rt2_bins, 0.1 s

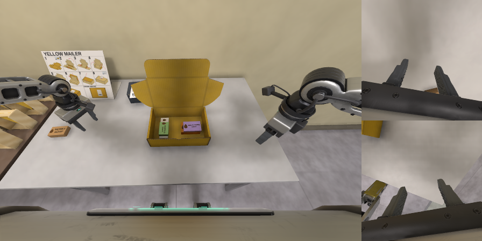R 324 -300 161, 0 0 -100, 64 -77 0, 66. L 434 425 71, -3 7 -100, -90 42 5, 56. Base. Head 0 54. Camera 113 0 539, 58 0 -81, 0 -100 0

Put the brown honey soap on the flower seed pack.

0 128 128 128 128 128 128 102 127 146 127 130 125 142 124 128 128 128 128 128
